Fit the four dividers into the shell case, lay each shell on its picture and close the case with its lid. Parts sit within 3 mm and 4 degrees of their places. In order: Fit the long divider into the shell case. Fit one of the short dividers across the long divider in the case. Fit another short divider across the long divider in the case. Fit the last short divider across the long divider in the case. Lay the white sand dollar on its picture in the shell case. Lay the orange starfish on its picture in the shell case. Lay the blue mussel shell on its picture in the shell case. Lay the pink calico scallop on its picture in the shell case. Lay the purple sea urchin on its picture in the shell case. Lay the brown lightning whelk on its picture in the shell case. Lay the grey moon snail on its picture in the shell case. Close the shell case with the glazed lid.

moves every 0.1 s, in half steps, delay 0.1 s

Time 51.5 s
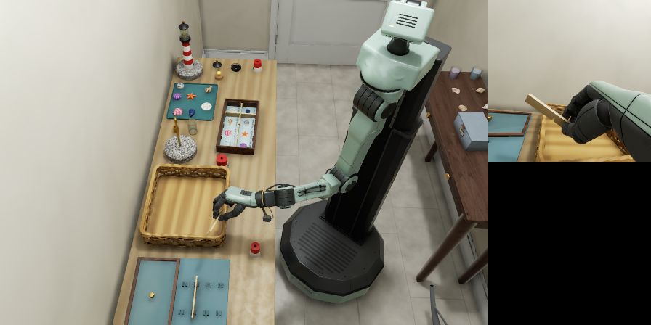C552 R479837457433572480430449549000t520545648i531565649m508565649r487552568e606846501

R515496605493524514500
R513496604494524511500
R511496605495526509500
R509498606496526506500
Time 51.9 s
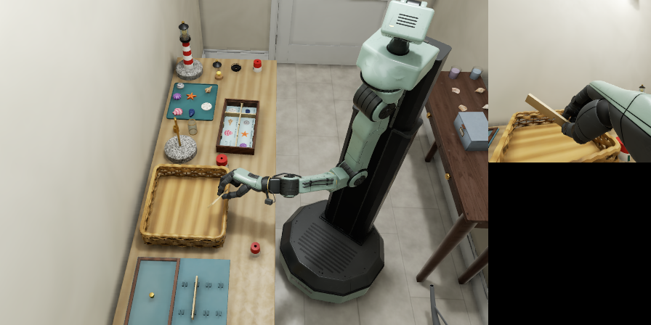C552 R482835481425565489444446563000t520545648i531565649m508565649r487552568e616846506

R507502607499526503500
R505500606498528501500
R506502605497528497500
R509504606497528495500
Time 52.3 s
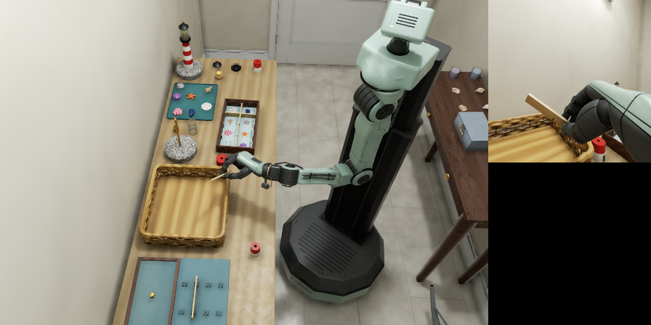C552 R483835505424565502458448574000t520545648i531565649m508565649r487552568e620845506

R511504605498530492500
R514504603496530491500
R517506604494528487500
R520508605495528485500
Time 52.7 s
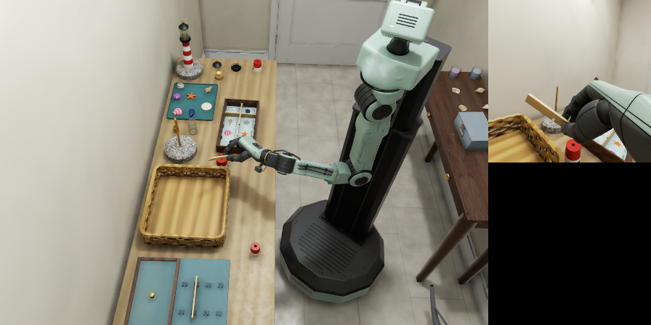C552 R487836528431570515470453583000t520545648i531565649m508565649r487552568e617846505

R522508605494530483500
R521510603493528479500
R521514603492528477500
R518518602489528476500
